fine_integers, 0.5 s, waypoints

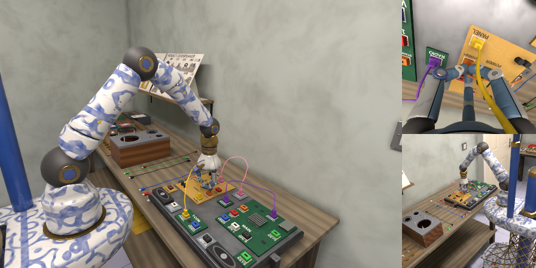R 529 -26 91, 3 0 -100, 15 99 1, 2, tips 0 -10 147, 6 4 146, -10 4 147. Base. Camera 16 -637 588, 57 75 -33, 80 -60 2
52852,-2575,9149,2380,31012,48,243,0,-983,14666,624,380,14562,-964,416,14727,0,0,0

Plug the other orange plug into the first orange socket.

52799,-2758,9524,2362,31031,97,0,0,-898,14653,544,315,14500,-512,326,14550,-12,-13,-6
